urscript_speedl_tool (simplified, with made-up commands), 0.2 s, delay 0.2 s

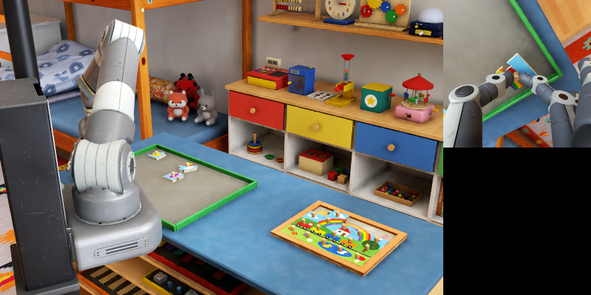R -436 770 1700, 0 100 0, -99 0 -12, 6, tips 0 -17 175, 30 100 174, 0 12 177, -30 101 174. Base. Camera 845, -1 39 92, 100 2 0

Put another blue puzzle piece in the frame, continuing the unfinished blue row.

speedl(in_tool([0.088, -0.212, -0.021, -0.01, -0.01, 0.83]), a=5)
rq_move(255)
set_thumb([0.000, 0.000, 0.000])
set_index([0.000, 0.000, 0.000])
set_middle([0.000, 0.000, 0.000])
set_ring([0.000, 0.000, 0.000])
set_base([0.000, 0.000, 0.00])
